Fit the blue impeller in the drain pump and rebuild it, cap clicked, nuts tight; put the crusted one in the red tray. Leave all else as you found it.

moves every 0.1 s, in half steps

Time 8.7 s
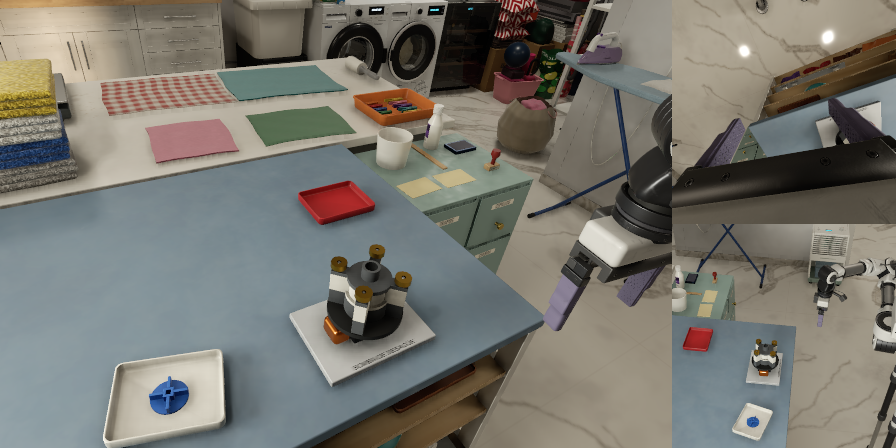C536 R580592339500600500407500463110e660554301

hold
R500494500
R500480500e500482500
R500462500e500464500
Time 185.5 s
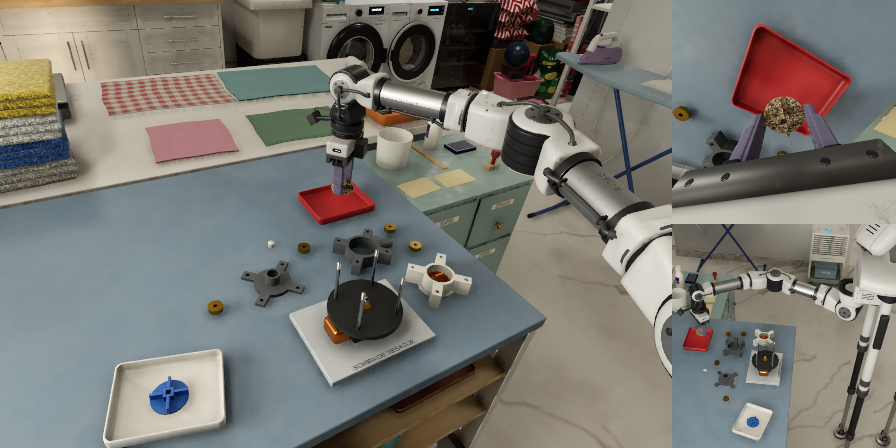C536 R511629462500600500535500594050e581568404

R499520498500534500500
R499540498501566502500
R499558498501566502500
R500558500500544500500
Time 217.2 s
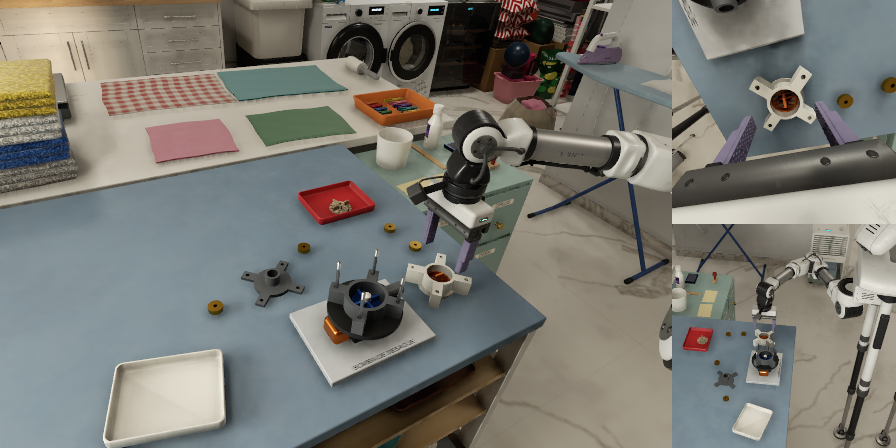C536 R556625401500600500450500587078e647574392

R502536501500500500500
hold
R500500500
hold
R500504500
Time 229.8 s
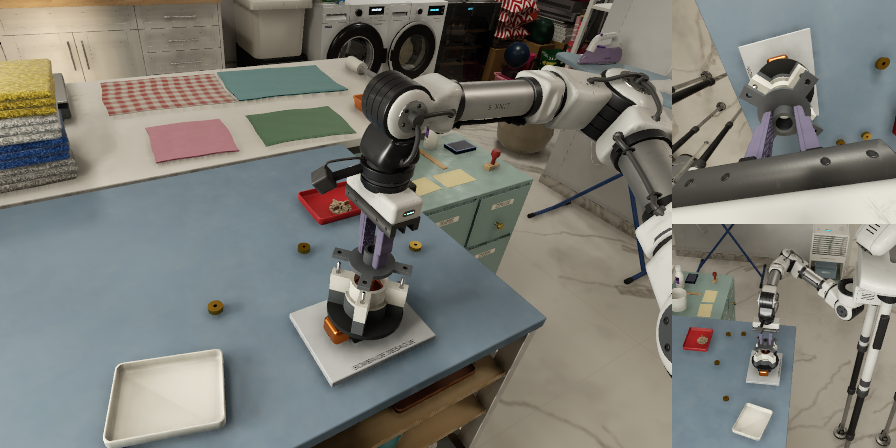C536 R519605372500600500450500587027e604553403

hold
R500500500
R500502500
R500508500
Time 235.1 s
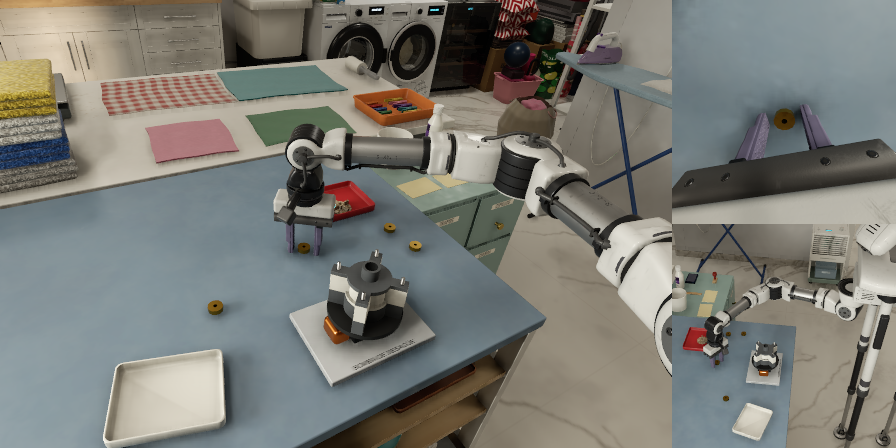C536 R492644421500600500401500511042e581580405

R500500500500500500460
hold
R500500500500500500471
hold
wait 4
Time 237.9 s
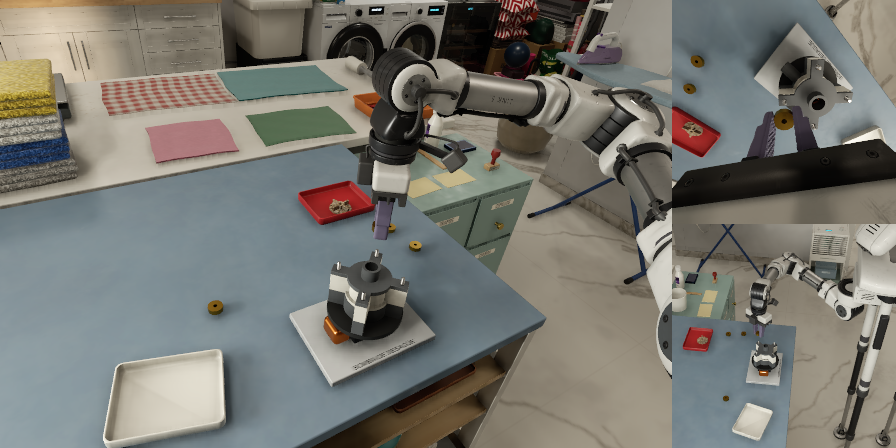C536 R523601385500600500491500400023e610560404

hold
R501520498
R503540497
R502546499
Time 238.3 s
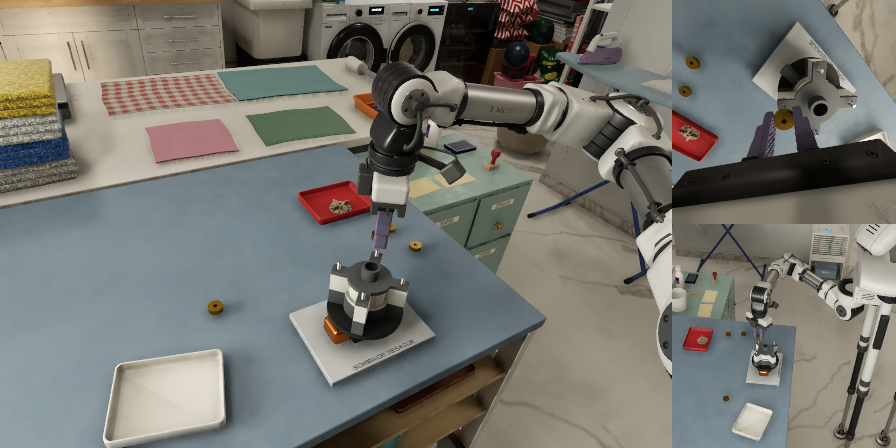C536 R523606385500600500491500400023e610562405

R502538499
R499530498
R500526500500506500500
R500516500500542500500
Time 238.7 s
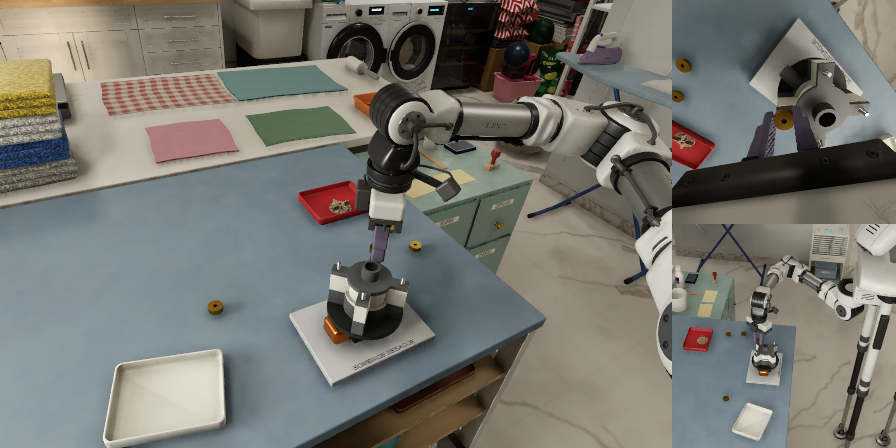C536 R523612385500600500487500401023e611566405

R500506500500584500500
R500504500500608500500
R500504500500612500500
R500504500500612500500
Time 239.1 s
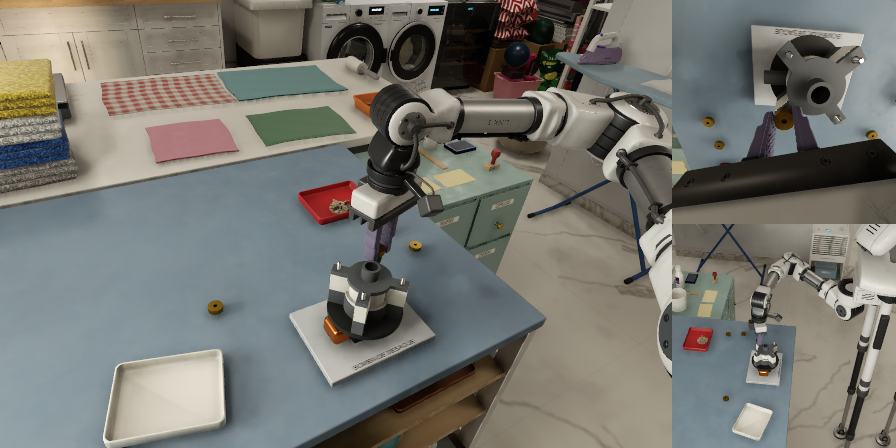C536 R523612384500600500424500434023e611562404

R500504500500612500500
R500504500499614498500
R501504502499614498500
R501504502500614500500
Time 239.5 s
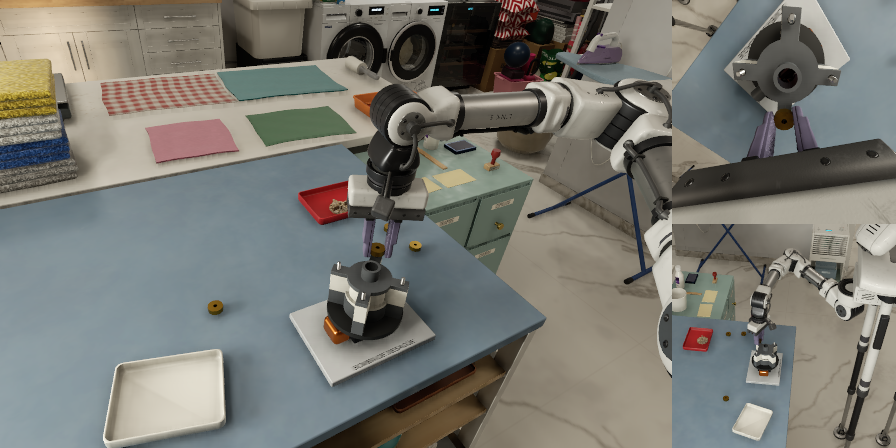C536 R523612384499600500400499507023e612556403

R501504502501612498500
R501504502499612498500
R501504502500614500500
R501504502500614500500
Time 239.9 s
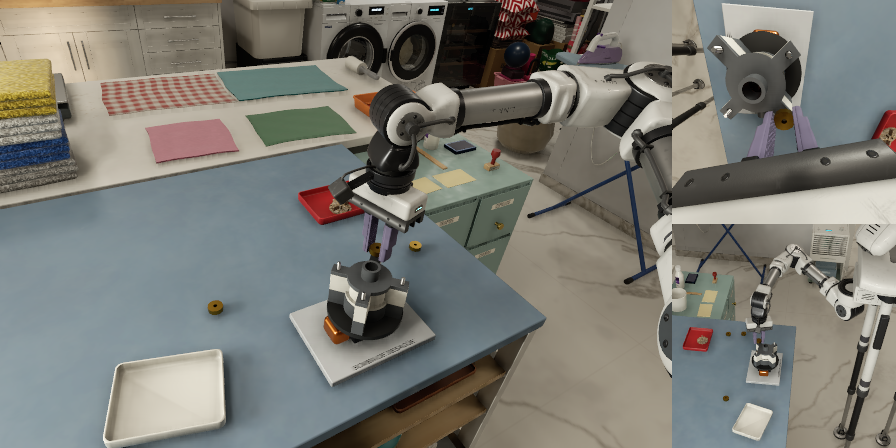C536 R522612384499600500435500576023e612550402

R501504502499614498500e498482494
R503504503499612498500e499496498
R503504503499612498500
R502504501499614498500e499506502
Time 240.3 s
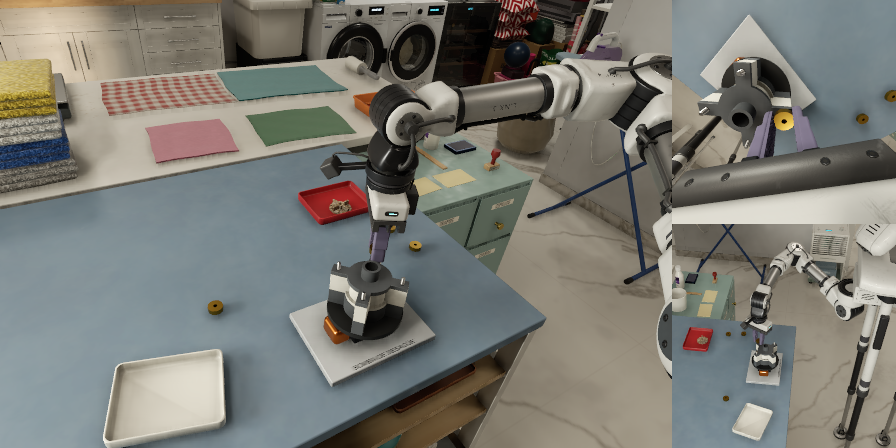C536 R522612385499600500507500600023e612547400

R502504501499614498500e499508502
R502504501499614498500
R502504501499614498500e500500500
R502504501499614498500e501504502
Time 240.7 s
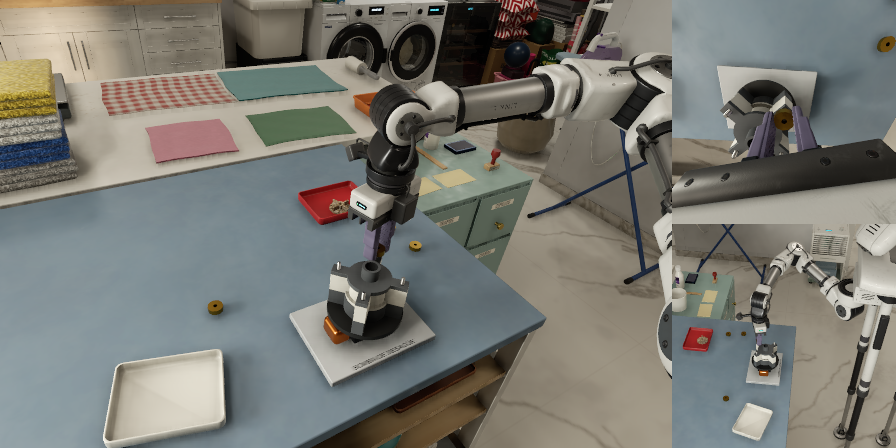C536 R522612385499600500569500572023e612547400

R502504501499612498500e498500501
R502504501499612498500e499506502
R502504501499612498500
R502504501499614498500e501504502
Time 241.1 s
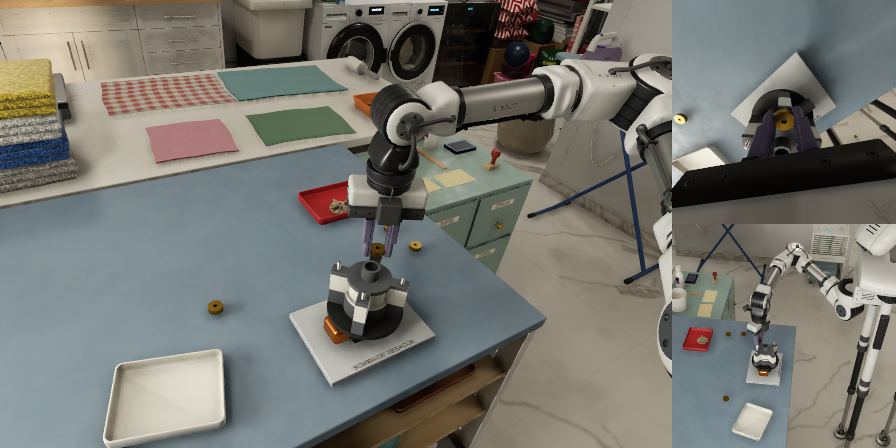C536 R523612385500600500600500503023e612547401

R502504499499614498500e499506502
R502504499499614498500
R502504499499606498500
R500504500499570498500
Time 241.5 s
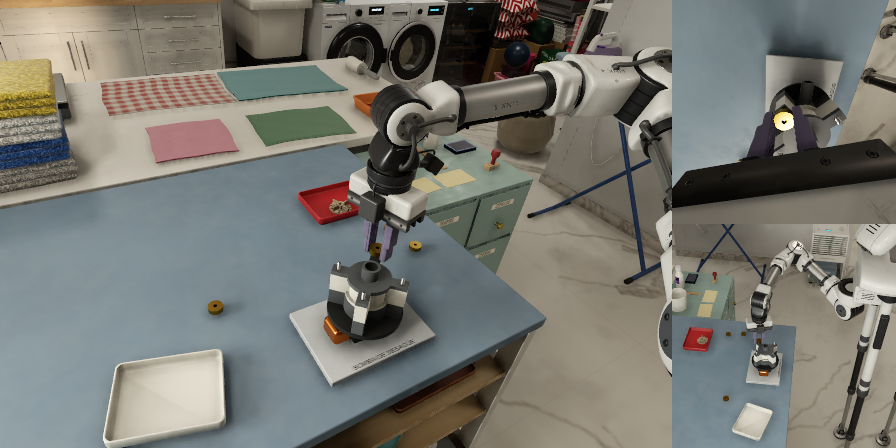C536 R523612385500600500568500427023e612545400

hold
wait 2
R500500500
R500496500500500500510
hold
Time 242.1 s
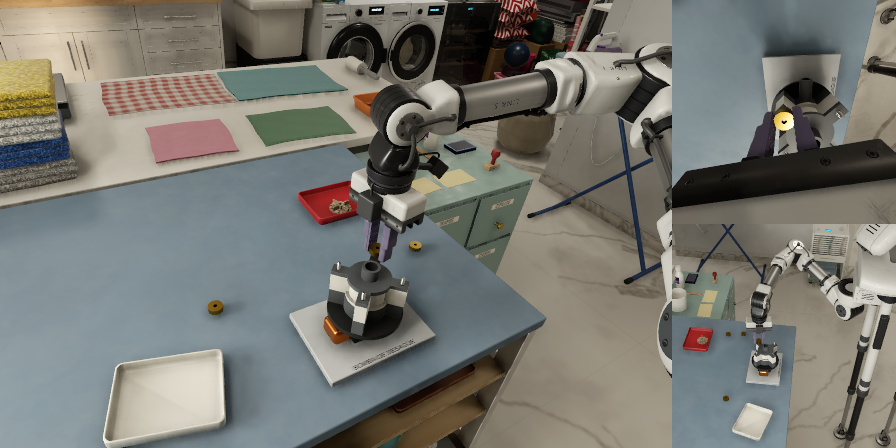C536 R523612385500600500565500424023e612543399

hold
hold
hold
hold
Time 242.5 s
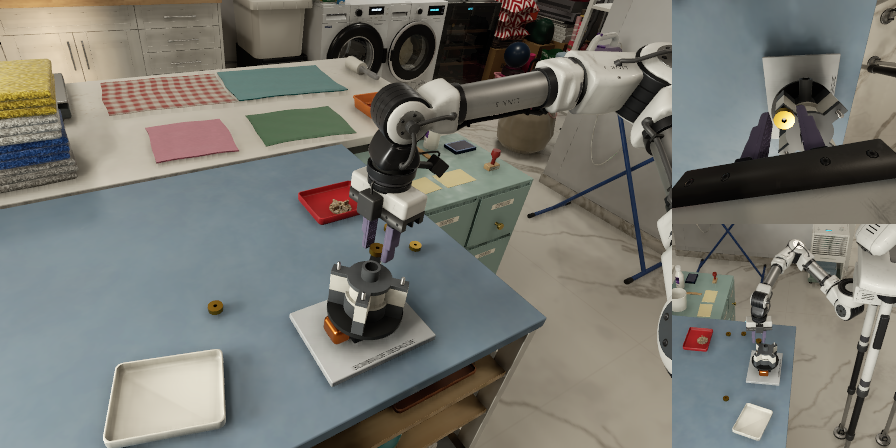C536 R523612385500600500565500424033e612543399

R500500500498494499500
R500500500498454501500e500524508
R498500501500410500500
R500502500500384500500
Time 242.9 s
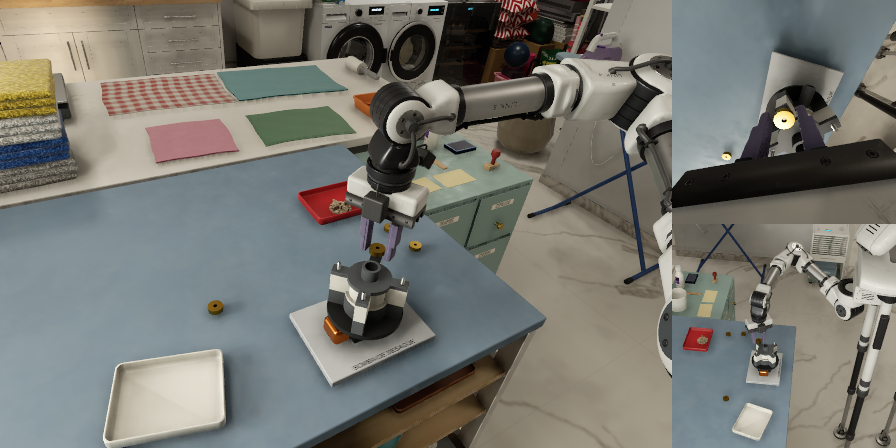C536 R523612385500600500590500456033e612547400

R500500500500380500500
R500500500500380500500e499542513
R500500500500380500500
R500502500500380500500
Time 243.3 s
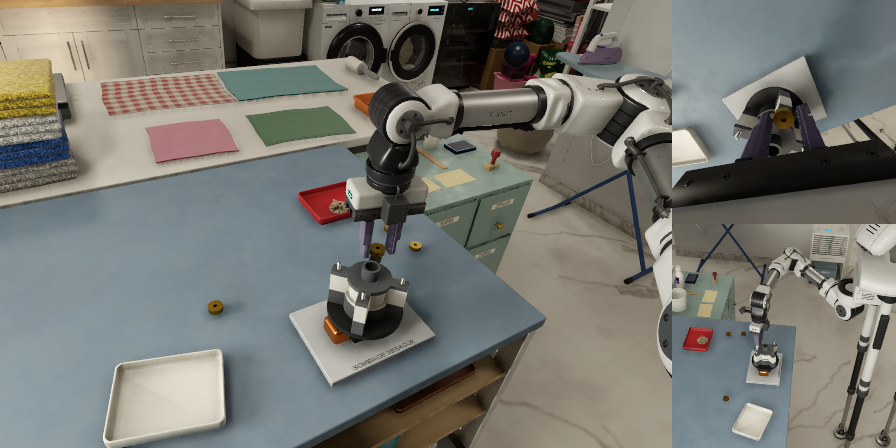C536 R523612385500600500596500528033e611555403

R500500500501380502500
R499500498498380501500
R500500500500380500500
R500502500500380500500e493534506
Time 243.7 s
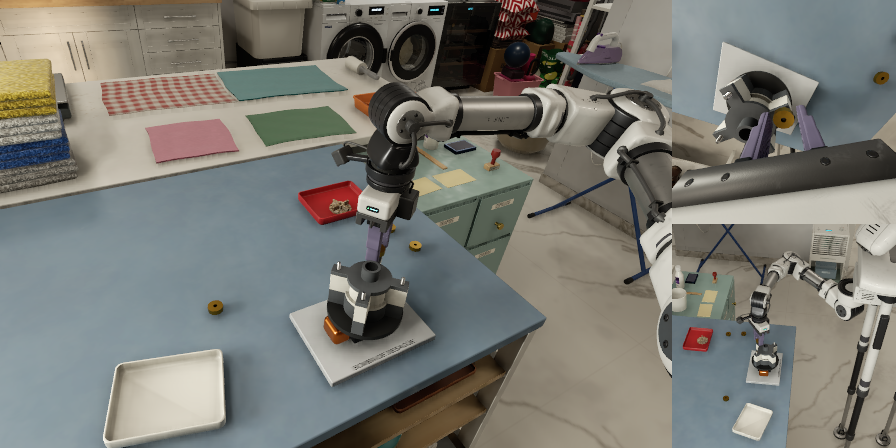C536 R523612385500600500533500594033e611560404

R500502500500380500500
R500500500498380501500
R500500500498380501500
R500500500500380500500
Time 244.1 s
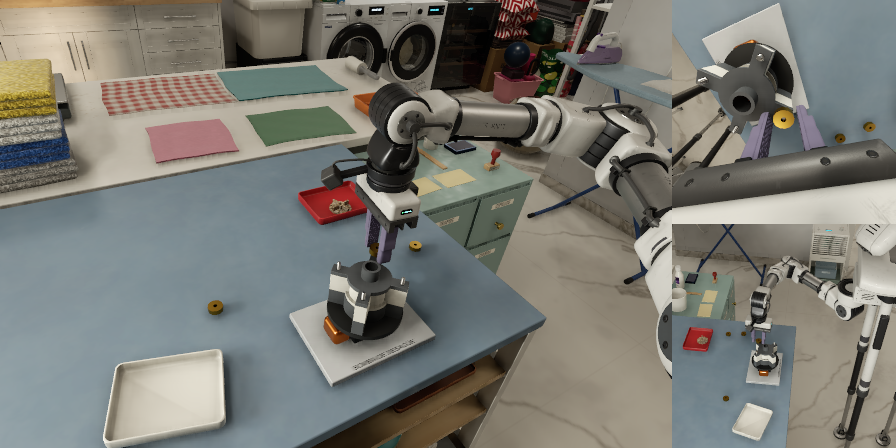C536 R523612385500600500451500587033e610566405

R500500500500378500500e498502501
R500500500501378502500e501488498
R500500500498380501500
R500500500498380501500
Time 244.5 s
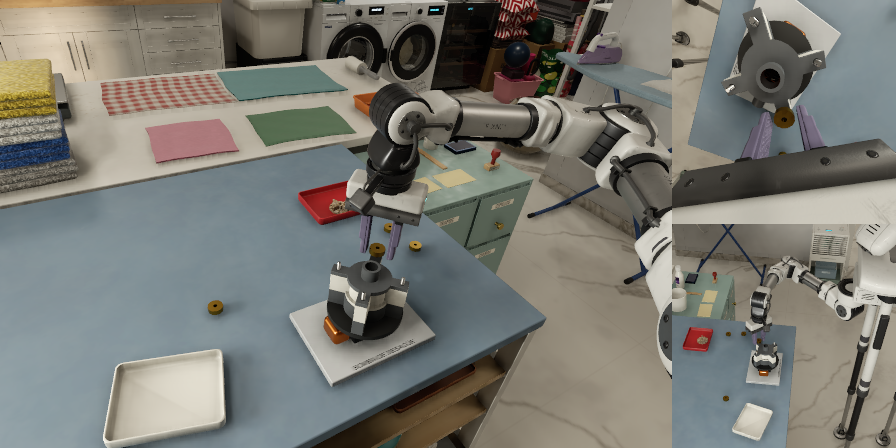C536 R523612385500600500402500521033e610566405

R498500501500380500500e494512502
R500500500501380502500e501486498
R500500500500380500500
R500500500500380500500
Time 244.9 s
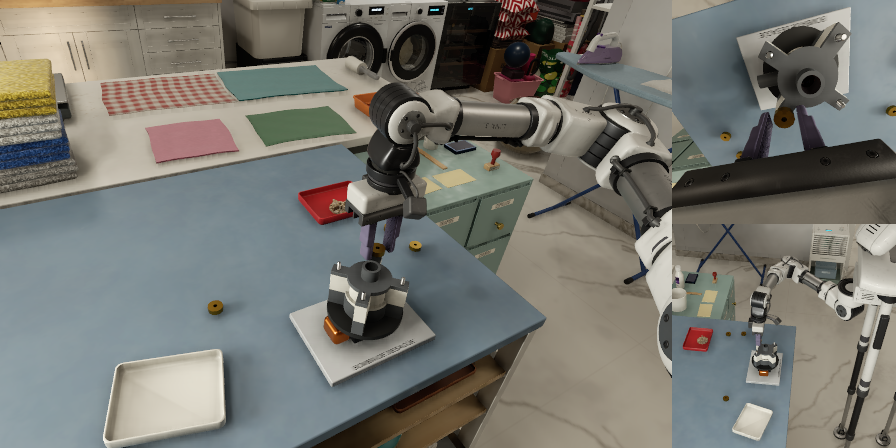C536 R523612385500600500419500441033e610566405

R500502500498380501500
R500500500500380500500
R500500500500388500467
R499500498500426500500
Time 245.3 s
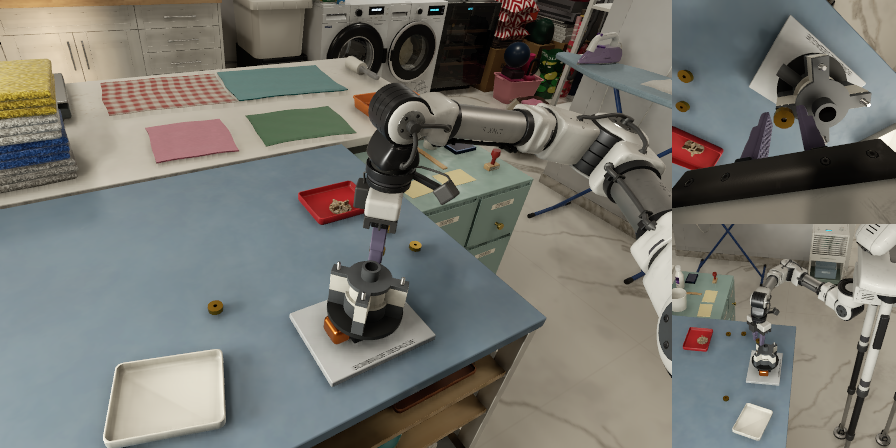C536 R523612385500600500479500402033e609570406

R500500500500470500500
R500500500500494500500
hold
R500500500
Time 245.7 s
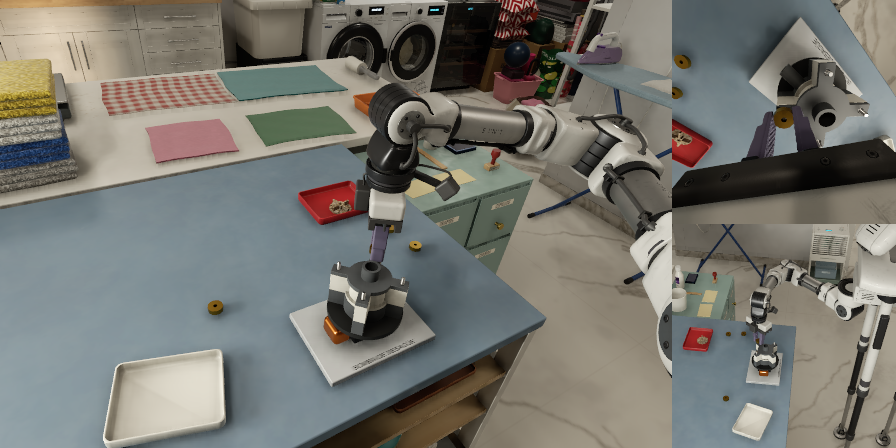C536 R523612385500600500492500400023e609571406

R500500500500508500500
R500500500500548500500e508476498
R500500500500590500500e509448493
R500500500500616500500
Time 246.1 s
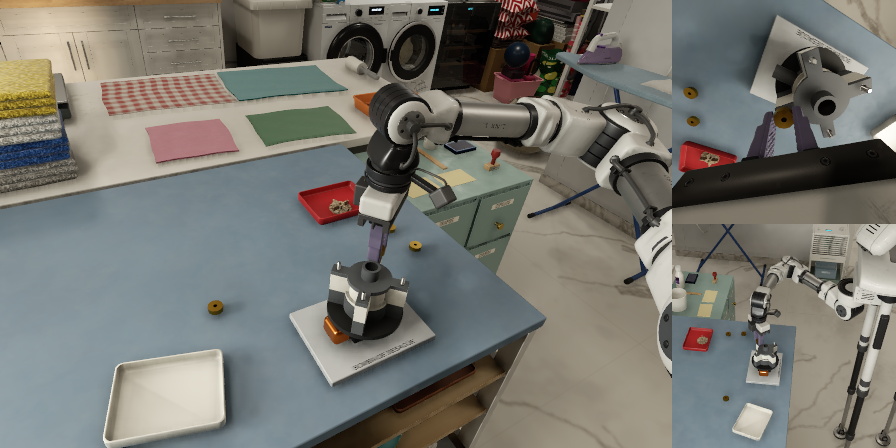C536 R523612385500600500453500412023e610566405

R500500500500620500500
R500500500500620500500
R500500500500620500500
R500500500499620498500
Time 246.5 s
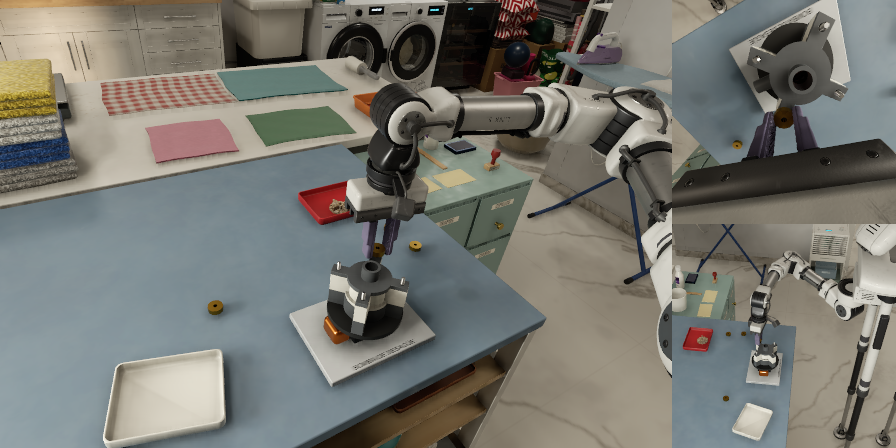C536 R523612385499600500403499477023e611560404

R500500500499620498500
R501500502500620500500e500476494
R501500502502622499500
R501500502501622498500
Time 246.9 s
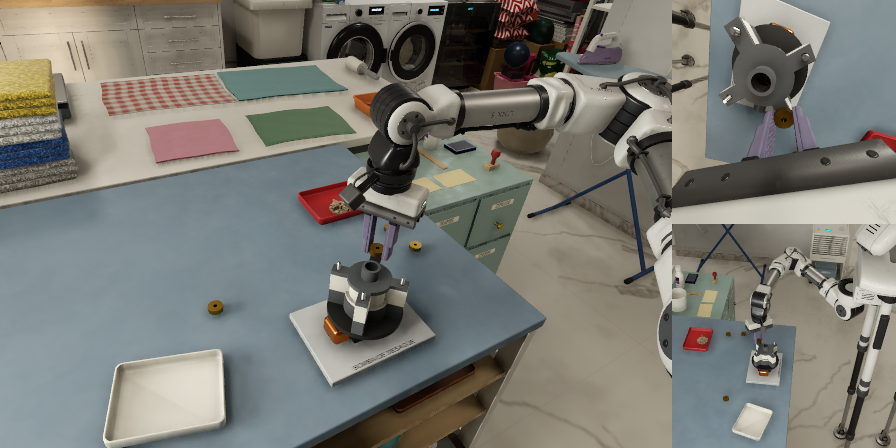C536 R523612385499600500419499558023e612554403

R501500502499620498500
R501500502499620498500
R501500502501620498500e499468490
R501500502501620498500e498482494
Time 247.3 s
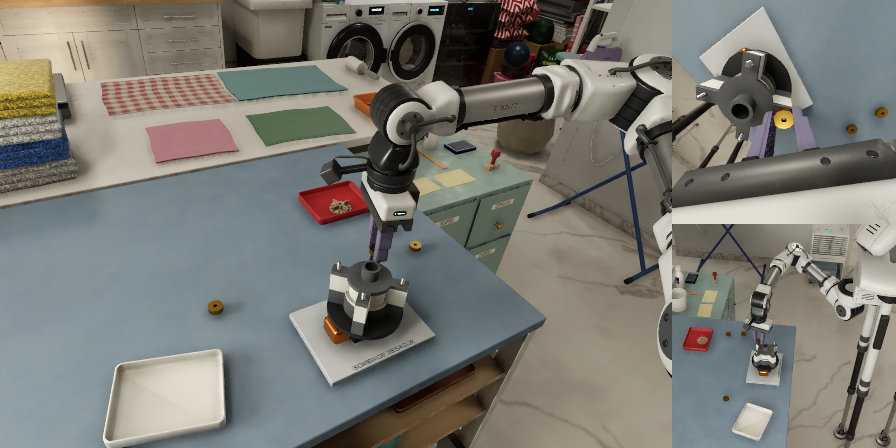C536 R523612385500600500489500599023e612547401

R501500502499620498500e501510504
R501500502500622500500e499508502
R501500502502622499500e500498500
R501500502501620498500e499504502
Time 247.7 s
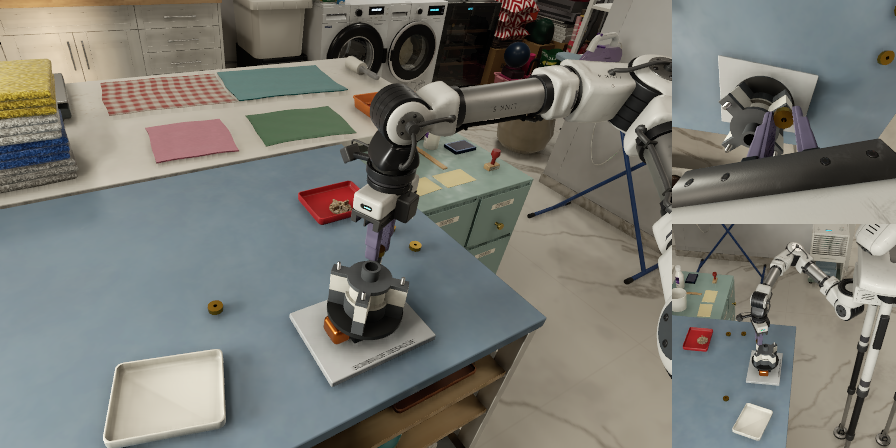C536 R523612385500600500559500580023e612547401

R501500502499620498500
R501500502499620498500e498502501
R501500502501620498500e500500500
R501500502501620498500e499494498
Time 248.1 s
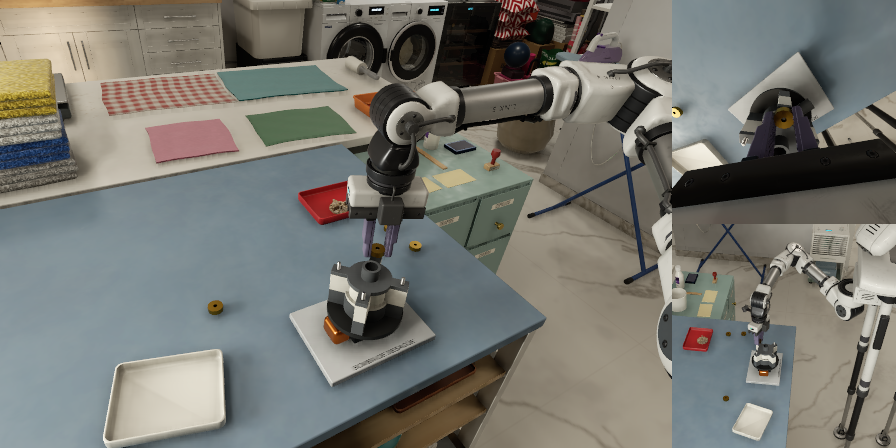C536 R523612384500600500600500499023e612548401

R501500502501622498500e499504502
R501500502501622498500
R501500502499612498510
R501500502499574498500
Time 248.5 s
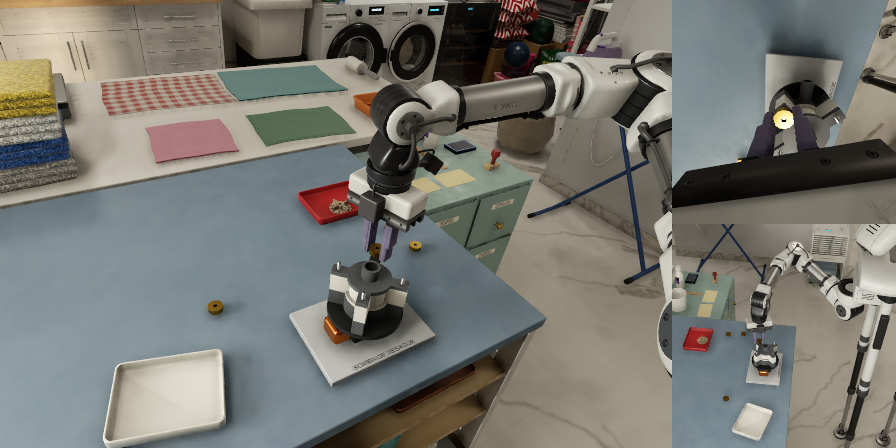C536 R523612385499600500569500427025e612546400

hold
hold
hold
hold
hold
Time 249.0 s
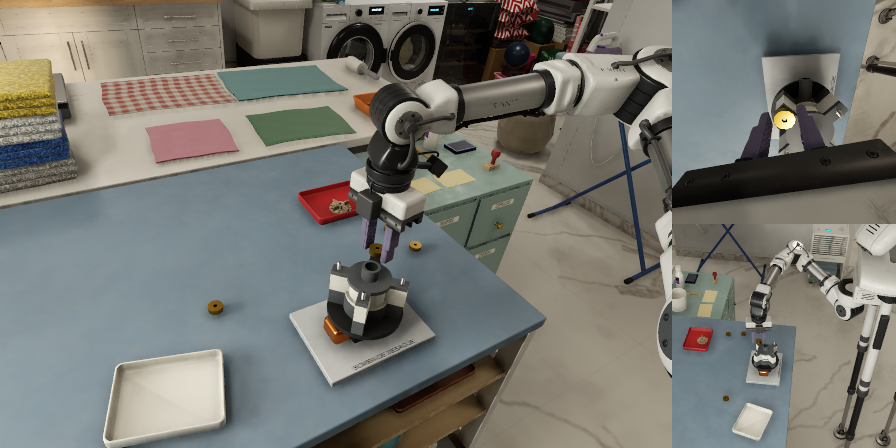C536 R523612385500600500564500423033e612544400

R500500500500452500500
R500500500500406500500e499536513
R500500500500380500500
R500500500500378500500
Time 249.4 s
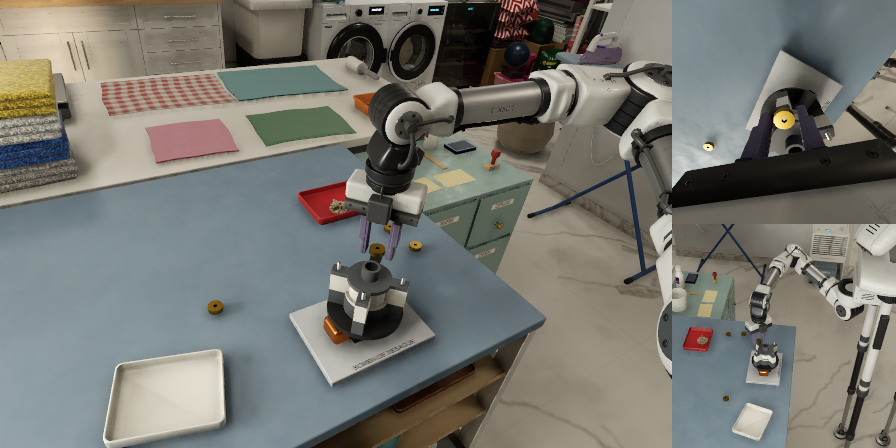C536 R523612385500600500597500476033e612550401

R500500500501378502500
R500500500498378501500
R500500500500378500500e501538510
R500500500500378500500
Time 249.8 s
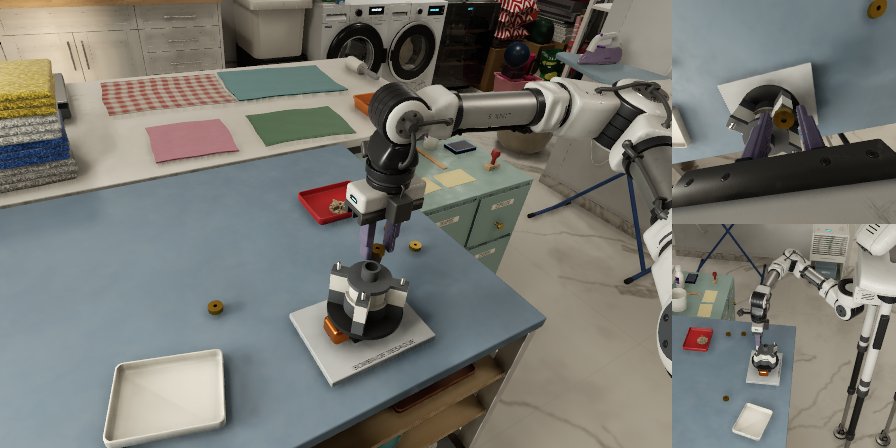C536 R523612385500600500587500549033e611556403

R499502498500378500500
R500500500500378500500
R500500500498378501500
R500500500498378501500
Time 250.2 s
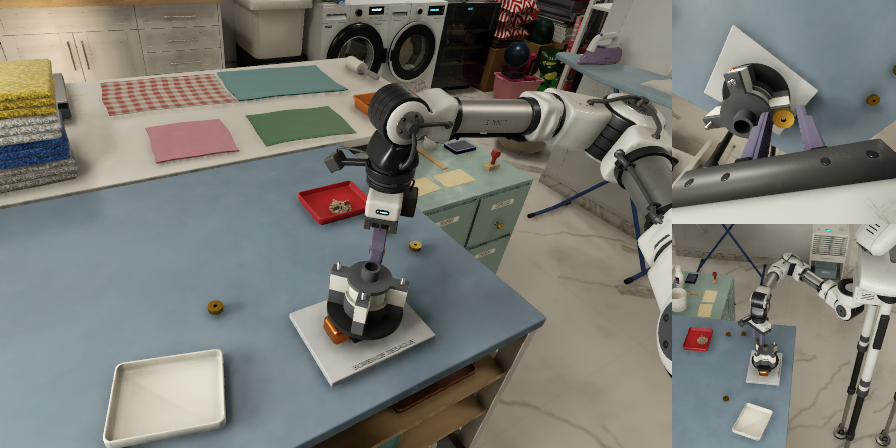C536 R523612385500600500509500600033e611562404

R500500500501380502500e495530504
R500500500501380502500
R500502500500378500500
R500500500500378500500e502494499
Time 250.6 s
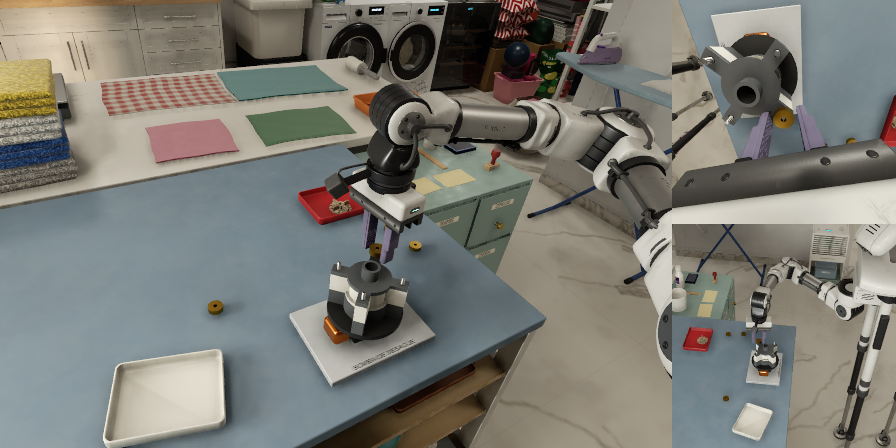C536 R523612385500600500431500572033e610568405

R500500500500378500500
R500500500500378500500
R500502500498378501500
R500500500498378501500e498494499
